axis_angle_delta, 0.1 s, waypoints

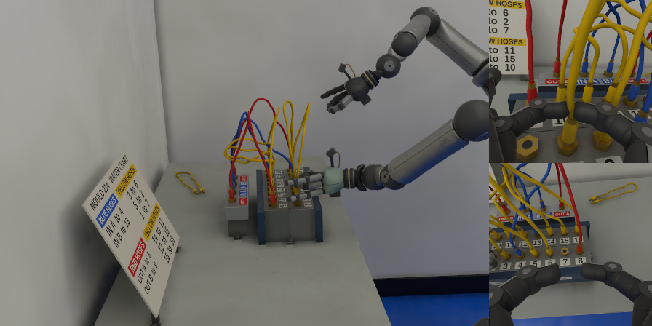R 681 -103 312, 82 0 -57, 1 -100 1, 17, tips 0 -18 129, 23 102 129, 0 17 131, -23 102 129. L 807 140 159, 98 -17 -6, -17 -99 1, 1, tips 0 11 128, 23 -77 145, 0 -8 129, -23 -88 141. Base. Camera 873 1766 726, 4 -95 -30, -100 -3 -5

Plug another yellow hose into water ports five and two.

right position: 0.1 0.0 -0.1; rotation: -0.05 -0.31 0.95 0.5; gripper: 1.7; thumb: 0.0 0.0 0.0; index: 0.0 0.1 0.0; middle: 0.0 0.0 0.0; ring: 0.0 0.0 0.0
left position: -0.1 0.1 -2.0; rotation: 0.65 0.75 -0.09 0.9; gripper: 0.0; thumb: 0.0 -1.6 -1.1; index: 0.0 0.0 0.1; middle: 0.0 2.5 -1.9; ring: 0.0 -0.1 -0.1
base: 0.0 0.0 0.0
